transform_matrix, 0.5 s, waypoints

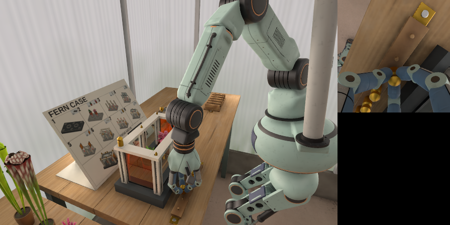R 245 450 37, 0 0 -100, 100 1 0, 8, tips 0 -11 144, 10 6 145, -11 7 145. Base. Camera 99 879 504, 37 -83 -42, -92 -40 -2
matrix: -0.006 1.000 0.002 0.245 1.000 0.006 -0.002 0.450 -0.002 0.002 -1.000 0.037; gripper: 0.008; thumb: 0.000 -0.011 0.144; index: 0.010 0.006 0.145; middle: -0.011 0.007 0.145
base: 0.000 0.000 0.000

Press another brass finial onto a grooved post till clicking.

matrix: -0.006 1.000 0.002 0.246 1.000 0.006 -0.001 0.450 -0.001 0.002 -1.000 0.054; gripper: 0.047; thumb: 0.000 0.023 0.117; index: -0.031 -0.018 0.097; middle: 0.031 -0.018 0.097
